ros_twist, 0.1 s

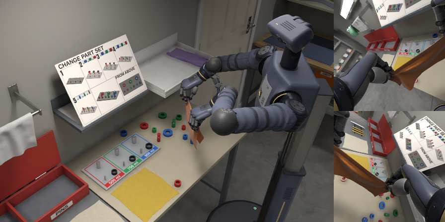R 456 -100 404, 10 2 -100, 95 28 10, 0, tips 15 41 124, 21 51 126, 3 48 126, -12 47 122, -28 49 109. L 415 93 404, 9 2 -100, -99 -14 -9, 0, tips 14 -43 124, 22 -53 126, 2 -51 126, -13 -47 122, -28 -49 109. Base. Camera 536 1306 1431, 1 -79 -62, -100 -4 4

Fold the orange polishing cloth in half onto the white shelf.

right_twist: {linear: {x: 0.015, y: 0.006, z: 0.156}, angular: {x: 0.00, y: -0.27, z: -0.30}}
right_gripper: {position: 0.000}
right_thumb: {thumb_x: 0.000, thumb_y: 0.000, thumb_z: 0.000}
right_index: {index_x: 0.000, index_y: 0.000, index_z: 0.000}
right_middle: {middle_x: 0.000, middle_y: 0.000, middle_z: 0.000}
right_ring: {ring_x: 0.000, ring_y: 0.000, ring_z: 0.000}
right_little: {little_x: 0.000, little_y: 0.000, little_z: 0.000}
left_twist: {linear: {x: 0.069, y: 0.025, z: 0.160}, angular: {x: -0.01, y: -0.18, z: -0.27}}
left_gripper: {position: 0.000}
left_thumb: {thumb_x: 0.000, thumb_y: 0.000, thumb_z: 0.000}
left_index: {index_x: 0.000, index_y: 0.000, index_z: 0.000}
left_middle: {middle_x: 0.000, middle_y: 0.000, middle_z: 0.000}
left_ring: {ring_x: 0.000, ring_y: 0.000, ring_z: 0.000}
left_little: {little_x: 0.000, little_y: 0.000, little_z: 0.000}
cmd_vel: {linear: {x: 0.000, y: 0.000}, angular: {z: 0.00}}
